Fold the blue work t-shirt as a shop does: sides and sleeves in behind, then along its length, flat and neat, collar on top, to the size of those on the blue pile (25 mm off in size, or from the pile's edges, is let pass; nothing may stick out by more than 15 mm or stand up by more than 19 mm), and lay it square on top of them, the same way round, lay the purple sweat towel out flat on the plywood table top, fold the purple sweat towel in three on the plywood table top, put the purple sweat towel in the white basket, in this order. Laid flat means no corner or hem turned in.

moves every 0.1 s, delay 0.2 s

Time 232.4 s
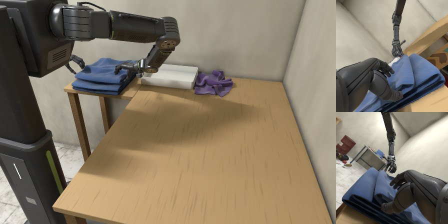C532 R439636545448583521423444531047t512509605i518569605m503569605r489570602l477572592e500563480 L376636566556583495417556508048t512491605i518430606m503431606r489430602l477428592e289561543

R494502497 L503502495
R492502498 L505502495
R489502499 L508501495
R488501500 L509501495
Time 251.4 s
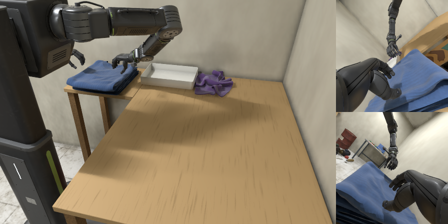C532 R436626549458589519419454537035t513515604i517563605m503564605r490564602l477565591e501553481 L381626563546589497411546505035t512485604i517437605m504437605r489436602l477435592e286553542

R495498535499502496500 L521498528501498503500
R495498533499502497500 L520499527501498503500
R496500531499502497500 L518500525
R496502529500502498500 L517502524501498502500
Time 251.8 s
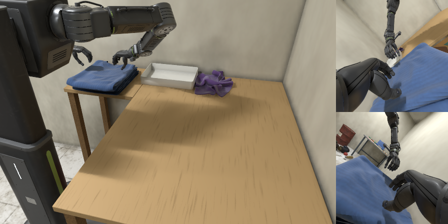C532 R434626561461591518418458539035t513515604i517563605m503564605r490564602l477565591e495552491 L388626573543590498410543503035t512485604i517437605m504437605r489436602l477435592e296551548

R496503528500502498500 L516503522500498502500
R496503526500502498500 L515504521500498502500
R497504524500502498500 L514504519500499502500
R497504521 L512504517501499502500
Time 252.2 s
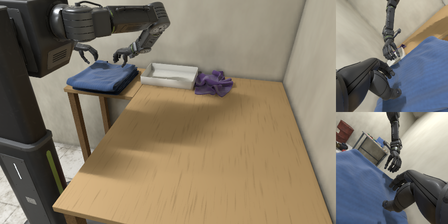C532 R433627571464592518418460541035t513515604i517563605m503564605r490564602l477565591e489553499 L394627581540591499409540501035t512485604i517437605m504437605r489436602l477435592e304551552

R497504519500501498500 L511504516
R497503516 L509503514501498501500
R497503513500501499500 L508502511
R498502508 L505501506500499501500
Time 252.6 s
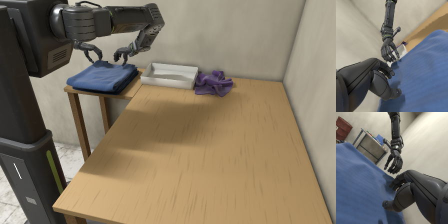C532 R433629579466592518418462542035t513515604i517563605m503564605r490564602l477565591e483555504 L398629587538592499408538501035t512485604i517437605m504437605r489436602l477435592e312552554

hold
R500499501 L501500500
hold
hold
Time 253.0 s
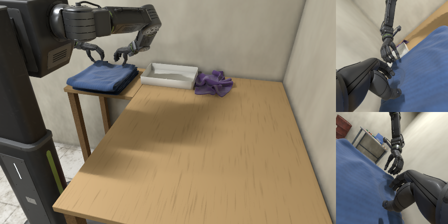C532 R432630582466592518418462543035t513515604i517563605m503564605r490564602l477565591e480556507 L399629590538593500407538500035t512485604i517437605m504437605r489436602l477435592e315553555

hold
B503500500
B513500500
B525500500
B534500500
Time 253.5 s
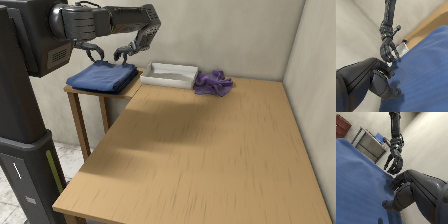C532 R432629582466592518418462543035t513515604i517563605m503564605r490564602l477565591e480556507 L400629590538593500407538500035t512485604i517437605m504437605r489436602l477435592e316553556

B536500500
B531500499
B519500499
hold
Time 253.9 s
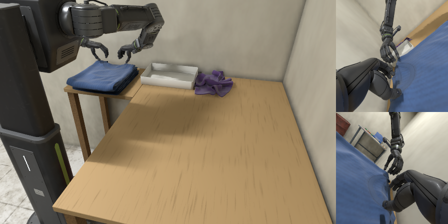C532 R436630595466593518418462543035t513515604i517563605m503564605r490564602l477565591e484556519 L404630603538593499407537500035t512485604i517437605m504437605r489436602l477435592e320553568

hold
hold
hold
hold
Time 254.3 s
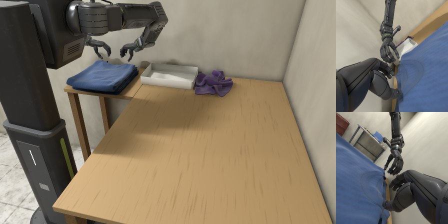C532 R438629598467592518418462543035t513515604i517563605m503564605r490564602l477565591e486555523 L405629606538593500407538500035t512485604i517437605m504437605r489436602l477435592e321553572

hold
hold
hold
hold
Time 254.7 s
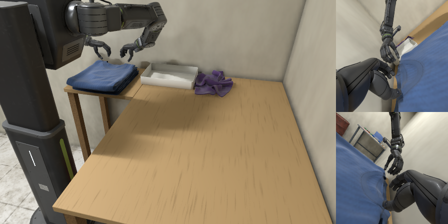C532 R438630599466593518418462543035t513515604i517563605m503564605r490564602l477565591e486556523 L406630607538593499407538500035t512485604i517437605m504437605r489436602l477435592e321553572

L500499499
hold
hold
hold
